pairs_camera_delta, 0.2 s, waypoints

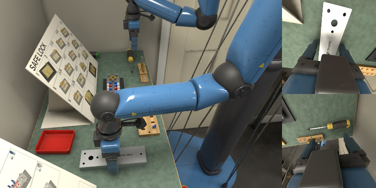R -39 -258 978, -2 74 67, -13 -66 74, 94. L -87 195 607, -2 75 67, -10 -66 74, 76. Base. Camera 575, 2 -74 -67

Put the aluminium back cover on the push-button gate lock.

R: position x=+0 y=+0 z=+0 | L: position x=+0 y=+2 z=+2 rotation rx=+0.0 ry=-0.1 rz=+0.1 grip=-40 | base forward=+0 left=+0 turn_left=+0.0
